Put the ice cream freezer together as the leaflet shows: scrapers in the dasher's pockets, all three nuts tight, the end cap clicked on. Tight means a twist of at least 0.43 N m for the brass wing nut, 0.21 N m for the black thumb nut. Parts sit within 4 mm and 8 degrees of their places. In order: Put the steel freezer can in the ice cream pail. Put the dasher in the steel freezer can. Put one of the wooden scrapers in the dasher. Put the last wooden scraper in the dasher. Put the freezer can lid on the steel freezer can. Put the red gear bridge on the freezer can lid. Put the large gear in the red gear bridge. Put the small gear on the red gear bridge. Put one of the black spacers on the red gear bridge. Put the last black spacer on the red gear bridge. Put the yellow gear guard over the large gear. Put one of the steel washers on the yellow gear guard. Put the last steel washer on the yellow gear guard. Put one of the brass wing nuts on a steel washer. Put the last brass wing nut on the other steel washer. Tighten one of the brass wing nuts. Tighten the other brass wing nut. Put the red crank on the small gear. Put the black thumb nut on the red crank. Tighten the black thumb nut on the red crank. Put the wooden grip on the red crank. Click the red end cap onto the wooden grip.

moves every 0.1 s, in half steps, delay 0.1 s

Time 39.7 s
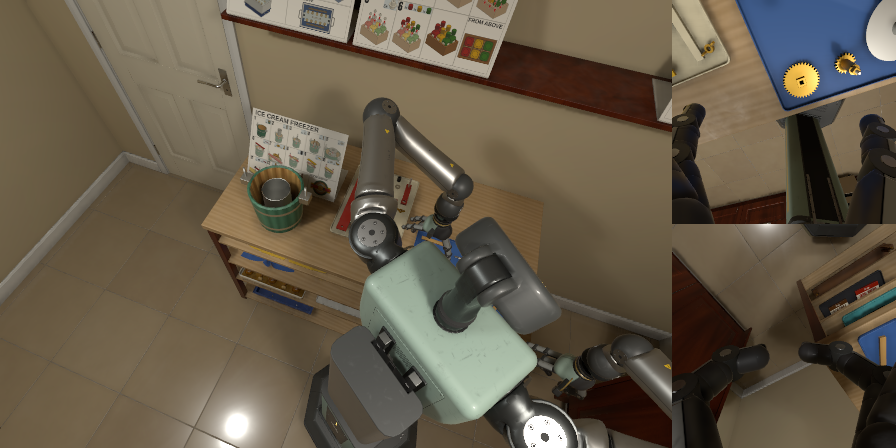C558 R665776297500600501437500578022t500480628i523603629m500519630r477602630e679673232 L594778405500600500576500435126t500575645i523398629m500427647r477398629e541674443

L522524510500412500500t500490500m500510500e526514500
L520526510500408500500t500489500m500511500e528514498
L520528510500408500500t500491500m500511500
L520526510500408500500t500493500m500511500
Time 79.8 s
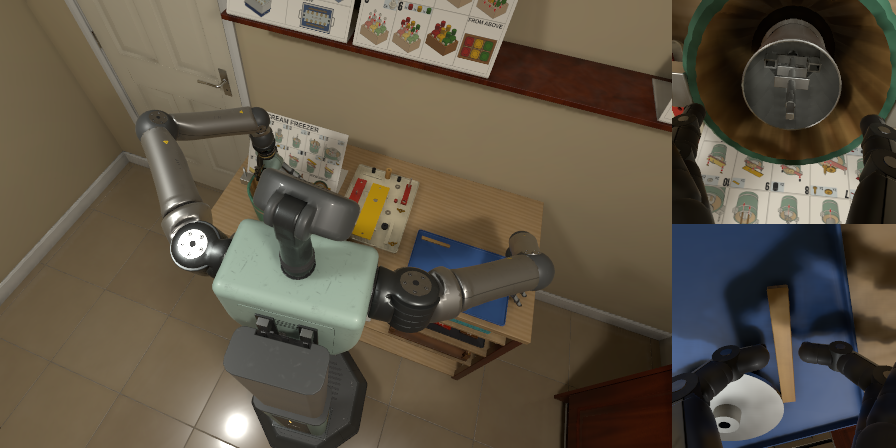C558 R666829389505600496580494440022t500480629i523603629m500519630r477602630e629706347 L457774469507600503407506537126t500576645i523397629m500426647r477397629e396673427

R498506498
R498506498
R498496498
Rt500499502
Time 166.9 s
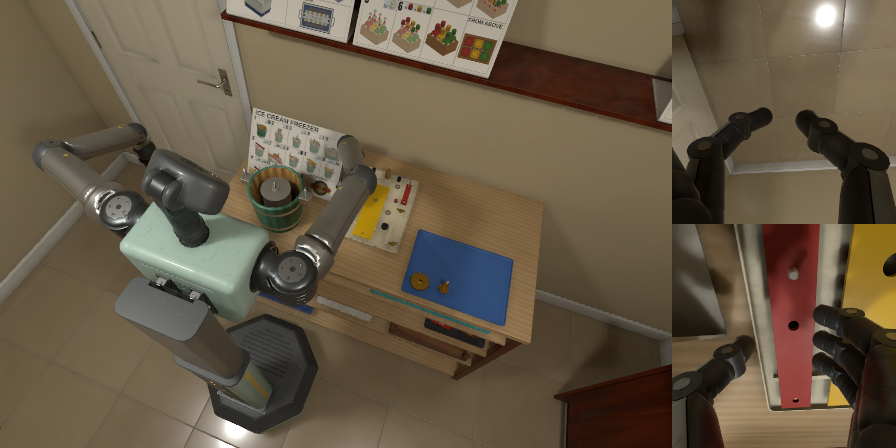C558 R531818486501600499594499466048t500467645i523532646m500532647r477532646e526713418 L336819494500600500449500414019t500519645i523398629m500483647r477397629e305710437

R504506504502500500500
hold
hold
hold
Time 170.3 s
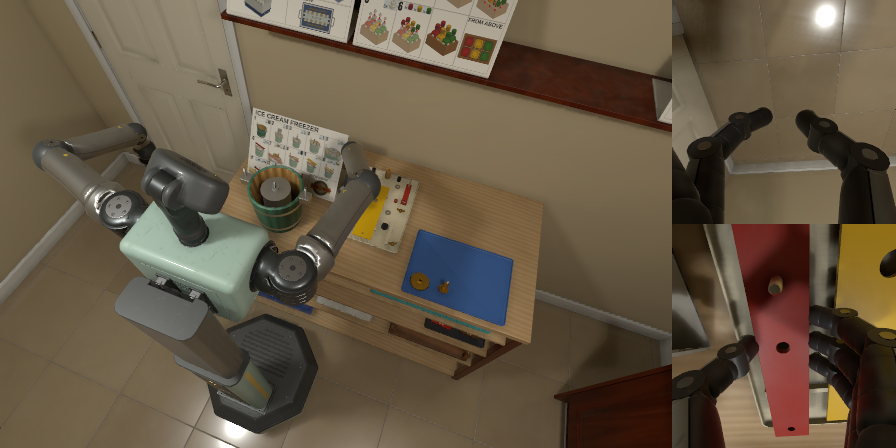C558 R532817483501600502591500459039t500470645i523527646m500527647r477527646e535708413 L336819494500600500449500414019t500519645i523398629m500483647r477397629e305710437

R471418436498544500500
R469424428498546500500
R465430426498544500500
R459434427498544502500e532462462
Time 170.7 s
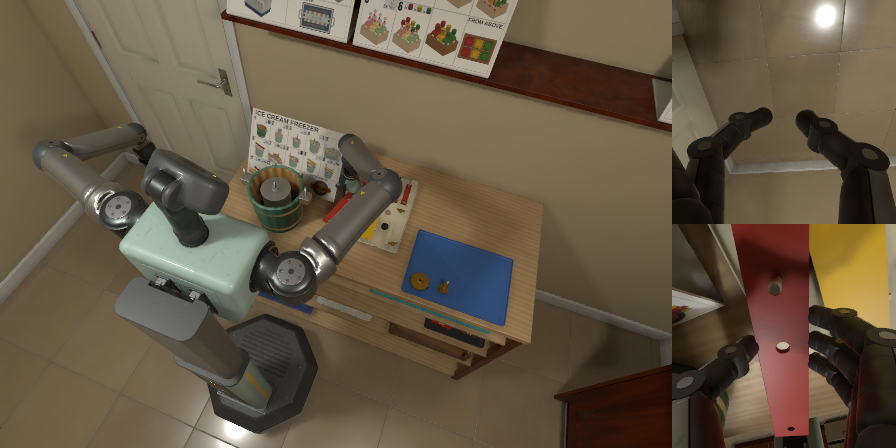C558 R526800469502600501573500432039t500470645i523527646m500526647r477527646e547698402 L336819494500600500449500414019t500519645i523398629m500483647r477397629e305710437

R455438429498544502500e520450468
R451440429498544500500e510440472
R443442431498544500500e502450480
R437440437498546500500e494448486
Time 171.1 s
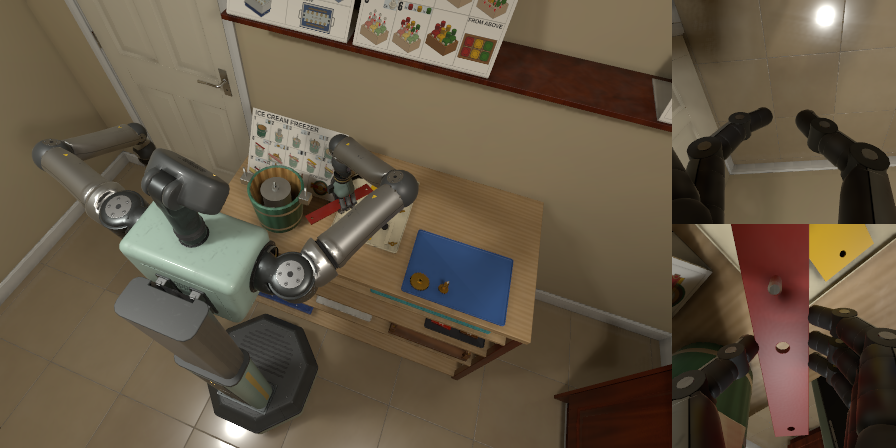C558 R515786454502600501547500412039t500470645i523527646m500526647r477527646e551687394 L336819494500600500448500414019t500519645i523398629m500483647r477397629e306710438

R431440445498546502500e486446492
R425442453498544502500e474444502
R418446465498544502500e462454516
R410448479498546500500e450452527
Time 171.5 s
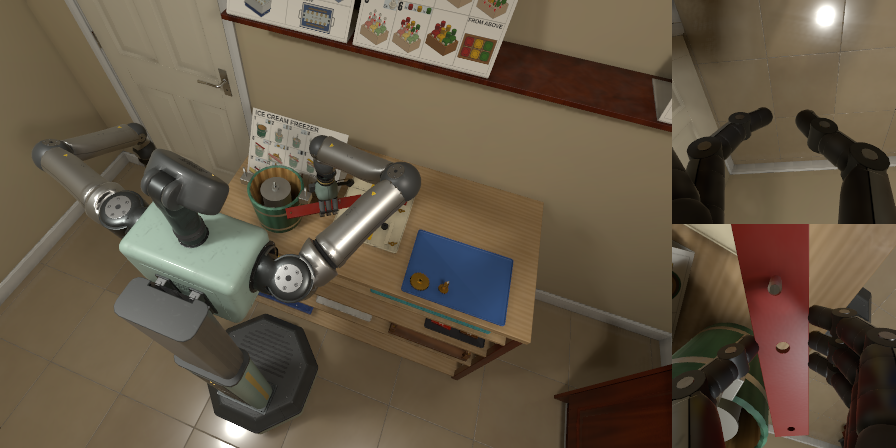C558 R502775444501600500519500402039t500470645i523527646m500526647r477527646e548677393 L336819494500600500449500414019t500519645i523398629m500483647r477397629e306710438

R408454499498544500500e436454537
R408460519498544502500e433468543
R422474539500542502500
R439486549500536502500
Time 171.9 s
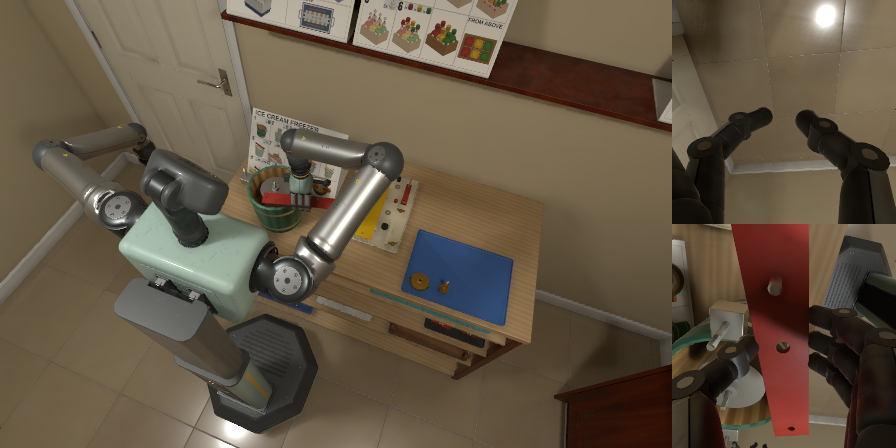C558 R479765445500600499480499402039t500470645i523527646m500526647r477527646e532668402 L336819494500600500449500414019t500519645i523398629m500483647r477397629e306710438

R462492538500526502500
R482496522500514500500
R496498506
hold
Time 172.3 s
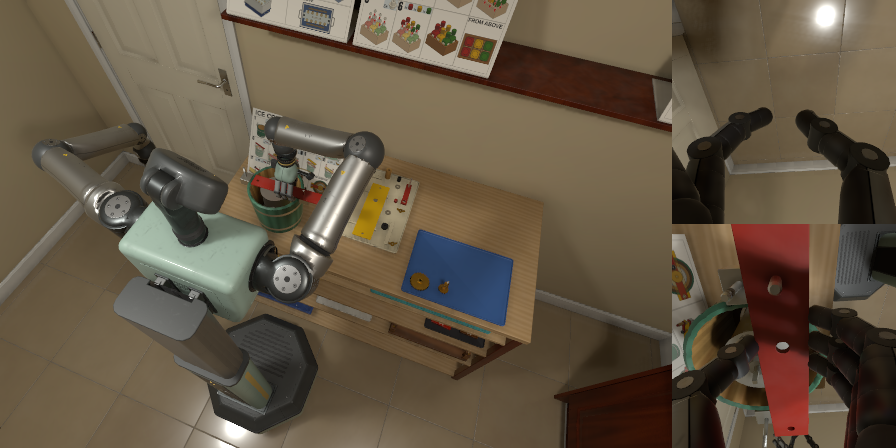C558 R472764453500600499464499407039t500470645i523527646m500526647r477527646e526669407 L336819495500600500448500414019t500519645i523398629m500483647r477397629e306710438

R502498496502500502500
hold
hold
R482500518500500500500
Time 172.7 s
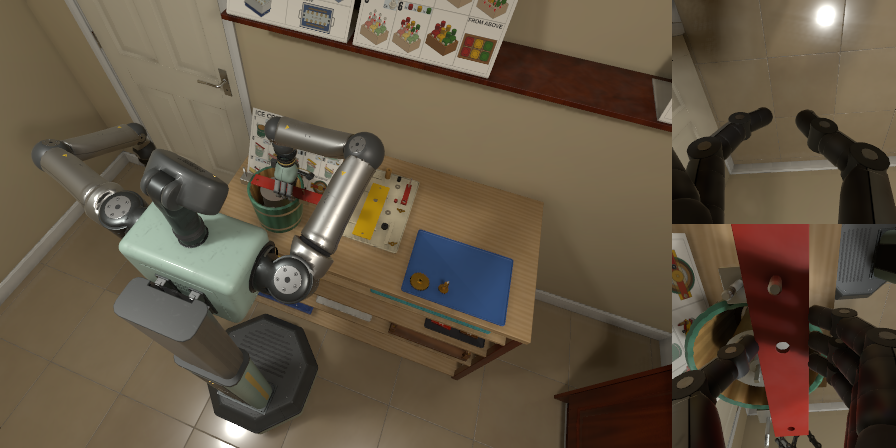C558 R472764453500600500464499407039t500470645i523527646m500526647r477527646e527669407 L336819494500600500449500414019t500519645i523398629m500483647r477397629e306710437

R462500538
R455502547
R457502547
R457502545
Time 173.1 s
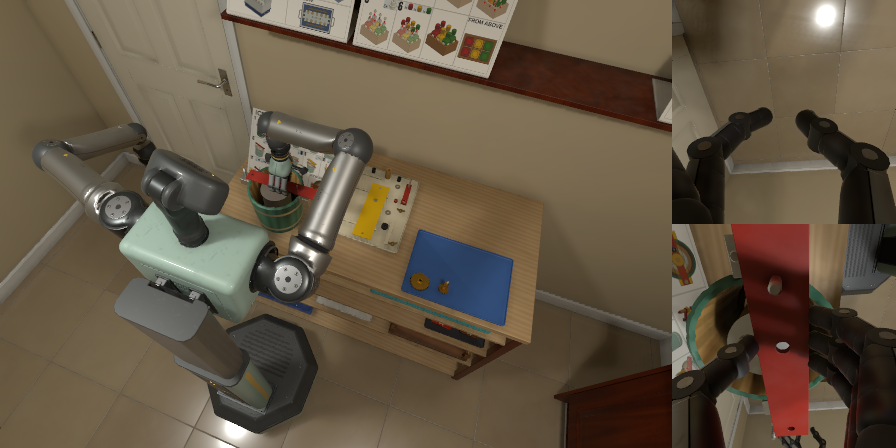C558 R464765461500600499464499407039t500470645i523527646m500526647r477527646e515671414 L336819494500600500449500414019t500519645i523398629m500483647r477397629e306710438

R463500540502502502500
R474500528
R488498514
R496498502
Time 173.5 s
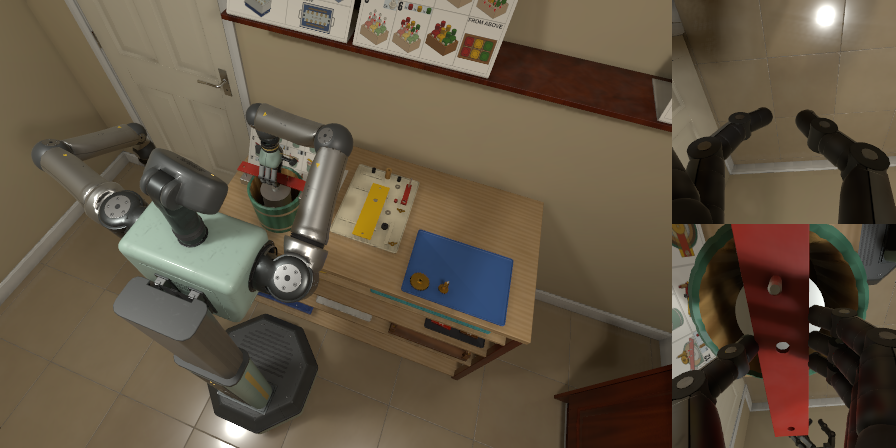C558 R457765469499600499464499407039t500470645i523527646m500526647r477527646e508673418 L336819494500600500449500414019t500519645i523398629m500483647r477397629e306710437

hold
hold
hold
hold
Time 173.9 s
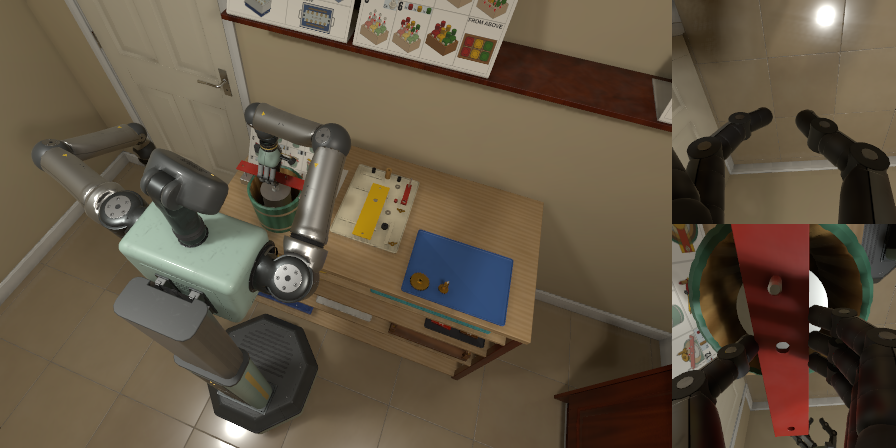C558 R456766470499600500464499407039t500470645i523527646m500526647r477527646e507673418 L336819494500600500449500414019t500519645i523398629m500483647r477397629e306710437

R502502496
R502506496
R502508496
R502506496i500493499m500489497r500493499e490500504
R500506496
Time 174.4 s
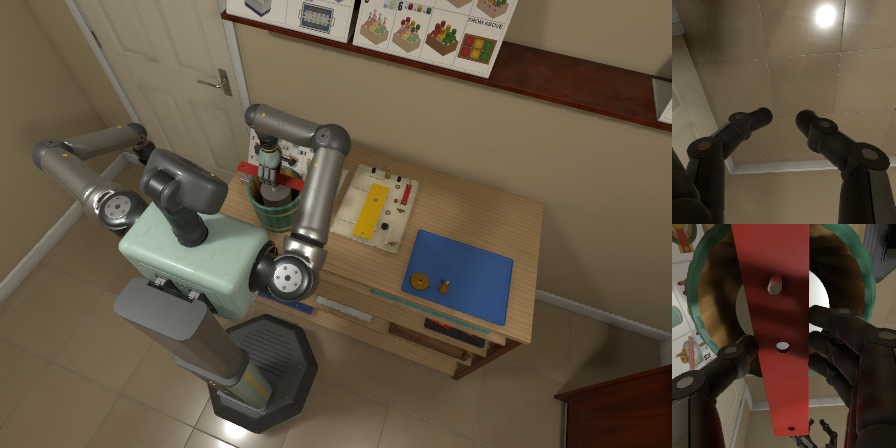C558 R456767470499600500464499407039t500470645i523527646m500526647r477527646e507674418 L336819494500600500449500414019t500519645i523398629m500483647r477397629e306710438

R500508496
R502508496
R502508496
R502508496
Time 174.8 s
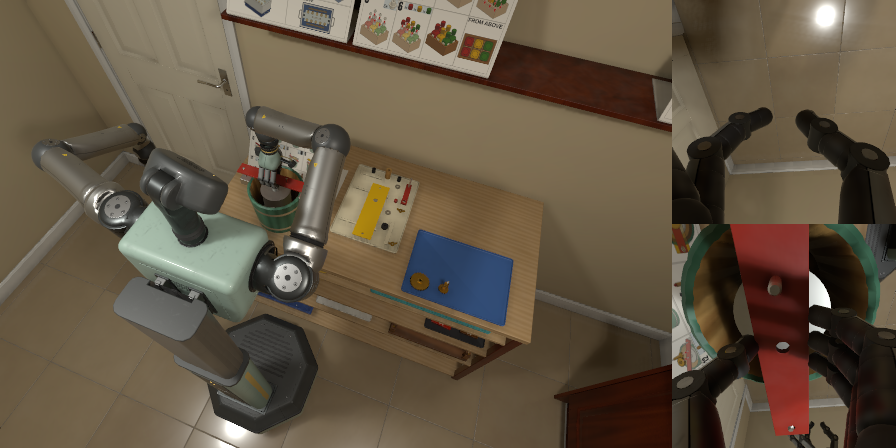C558 R456769470499600500464499407039t500470645i523527647m500526647r477527647e507674419 L336819494500600500449500414019t500519645i523398629m500483647r477397629e306709438

R502508496
R500506496
R500506496
R500508496
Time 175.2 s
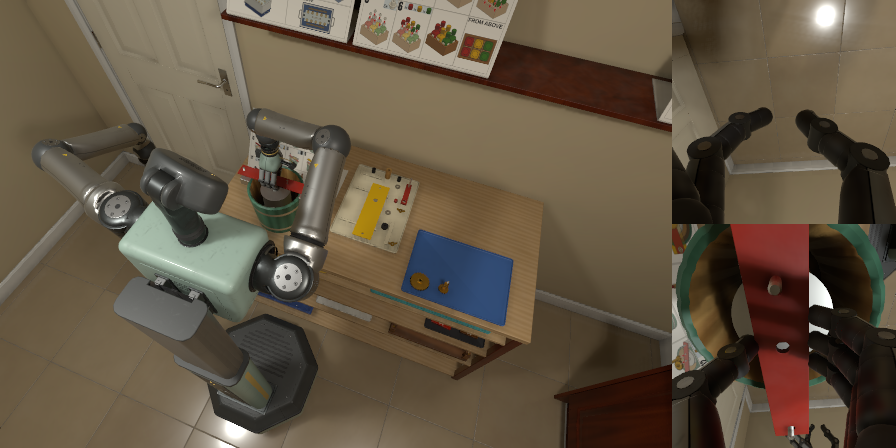C558 R456772470499600500464500407039t500470645i523527647m500526647r477527647e507676419 L336819494500600500449500414019t500519645i523398629m500483647r477397629e306709438

R502496496
R502496496
hold
hold
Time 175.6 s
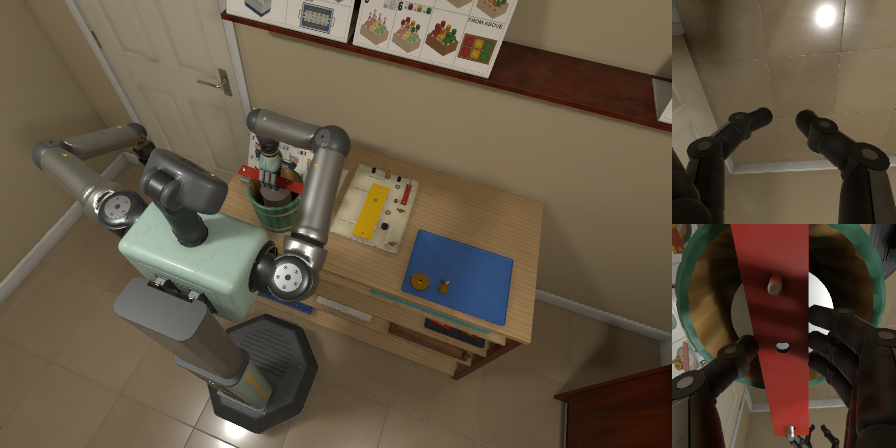C558 R456772470499600500464499407039t500470645i523527647m500526647r477527647e507676419 L336819494500600500449500414019t500519645i523398629m500483647r477397629e306709438

hold
R500498496
hold
R500500496
R502502498
R502504500
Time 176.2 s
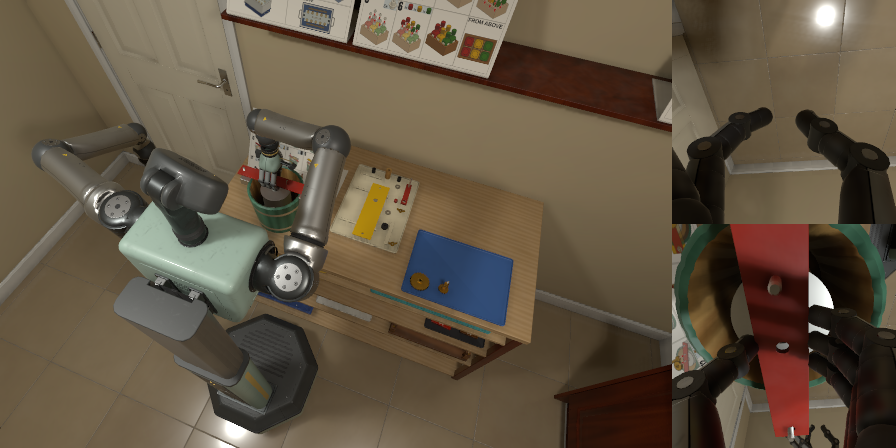C558 R456772470499600500464499407039t500470645i523527647m500526647r477527647e507676419 L336819494500600500449500414019t500519645i523398629m500483647r477397629e306709438

R500504500
R498502500
R498502498
R498498494
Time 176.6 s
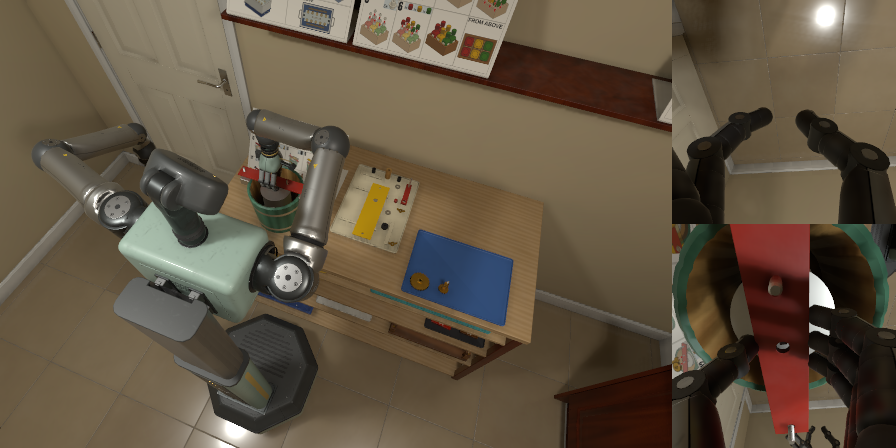C558 R456773470499600500464499407039t500470645i523527647m500526647r477527647e506677420 L336819494500600500449500414019t500519645i523398629m500483647r477397629e306709438

R498496492
R500494492
R502494492500500500500
hold
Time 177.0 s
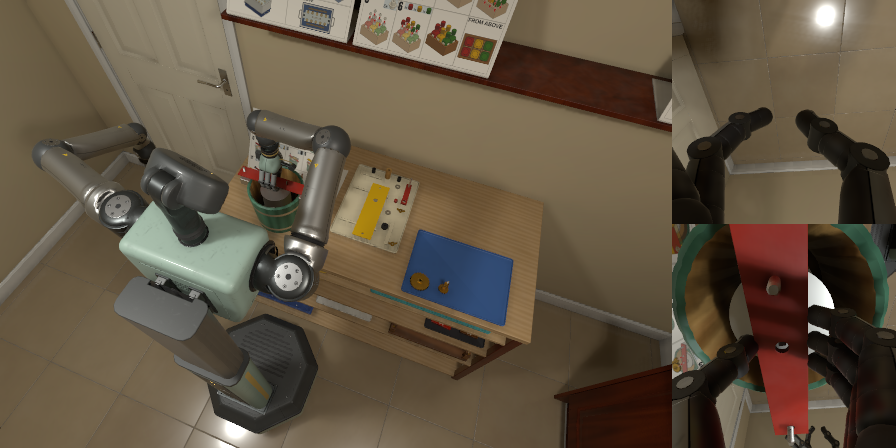C558 R456773470499600500464499407039t500469645i523526647m500526647r477526647e507676420 L336819494500600500449500414019t500519645i523398629m500483647r477397629e306709437

R504496494
R504498496
R500498496
R498502498
R498506498
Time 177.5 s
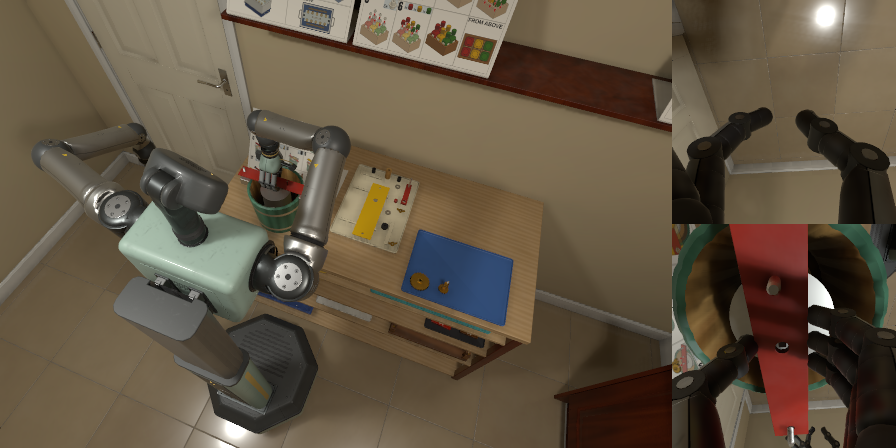C558 R456773470499600500464499407039t500469645i523526647m500526647r477526647e507677420 L336819494500600500449500414019t500519645i523398629m500483647r477397629e306709437

R500508496
R500508496
R500508496
R500508496
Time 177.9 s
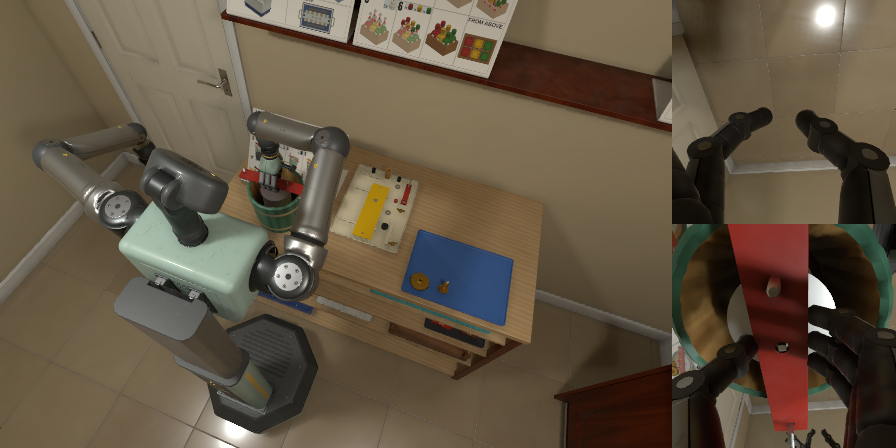C558 R456776470499600499464499407039t500469645i523526647m500526647r477526647e507678420 L336819494500600500448500414019t500519645i523398629m500483647r477397629e306709438

R500508496
R500508496
R500508496
R500508496
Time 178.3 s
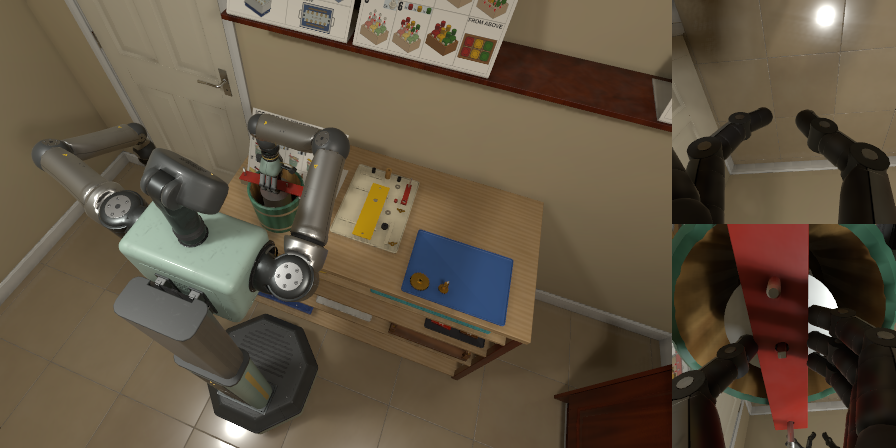C558 R456778470499600500464499407039t500469645i523526647m500526647r477526647e507680421 L336819494500600500449500414019t500519645i523398629m500483647r477397629e306709437

R500508496
R500512496
R500496496
hold
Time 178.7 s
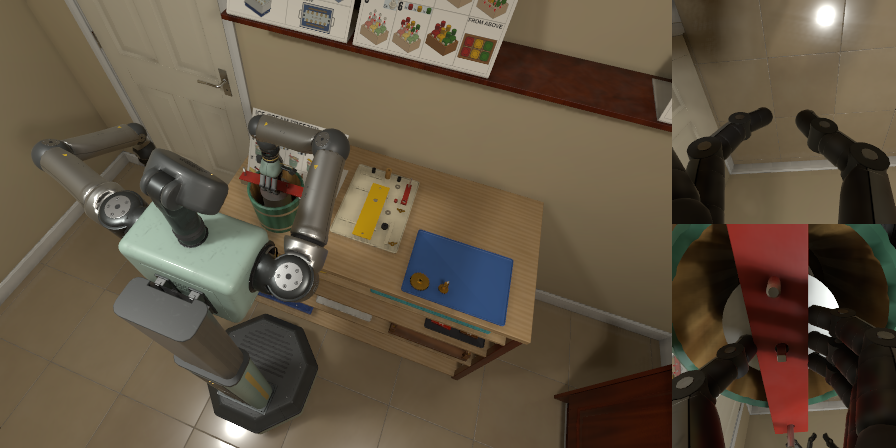C558 R456779470499600500464500407039t500469645i523526647m500525646r477526647e507680421 L336819494500600501449500414019t500519645i523398629m500483647r477397629e306709438

hold
hold
hold
hold
